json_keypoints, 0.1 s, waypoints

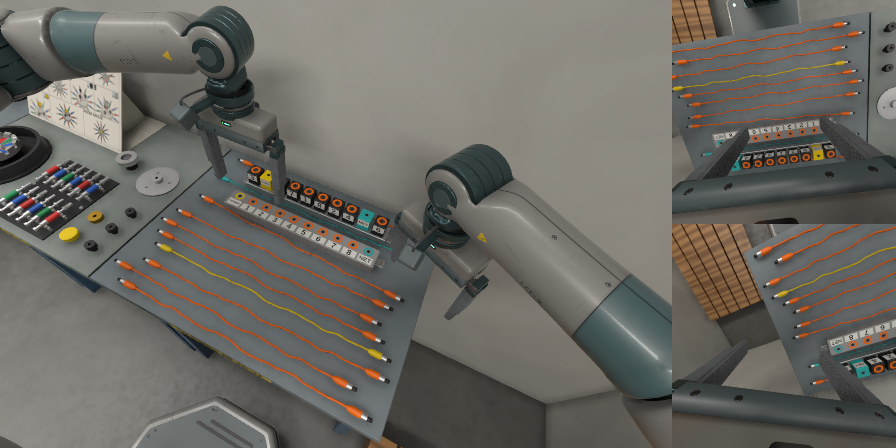R 573 -322 197, 8 -10 -99, 50 86 -5, 128. L 593 59 241, 0 0 -100, 0 100 0, 128. Base. Camera 263 -250 682, 58 20 -79, 42 -90 8
{"right": {"points": [563.1, -310.2, 316.0, 535.7, -386.3, 200.5, 609.7, -258.3, 193.4]}, "left": {"points": [592.9, 58.7, 360.7, 592.7, 133.0, 240.9, 592.6, -15.0, 240.6]}, "base": [0.0, 0.0, 0.000]}

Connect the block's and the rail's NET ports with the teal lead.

{"right": {"points": [565.2, -312.0, 320.5, 543.9, -396.2, 209.4, 611.2, -265.1, 195.7]}, "left": {"points": [592.7, 58.8, 360.3, 592.5, 132.9, 240.4, 592.5, -15.1, 240.2]}, "base": [0.7, -0.6, -0.001]}
